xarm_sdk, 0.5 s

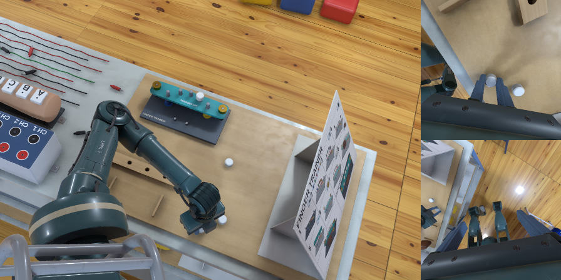R 335 -109 328, 0 0 -100, 0 -100 0, 110. L 327 252 28, 1 -1 -100, 97 24 1, 24. Base. Camera 150 -115 1217, 21 45 -87, 95 -31 7
right.set_servo_cartesian([335.1, -108.8, 327.6, -179.9, 0.1, -0.1])
right.set_gripper_position(850)
left.set_servo_cartesian([327.1, 251.7, 28.0, 179.6, 0.5, 104.0])
left.set_gripper_position(185)
base.move(0.0, 0.0, 0.0)

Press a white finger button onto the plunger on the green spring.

left.set_servo_cartesian([336.5, 309.7, 79.2, 179.5, 0.5, 109.5])
left.set_gripper_position(3)
base.move(0.0, -0.1, 0.0)
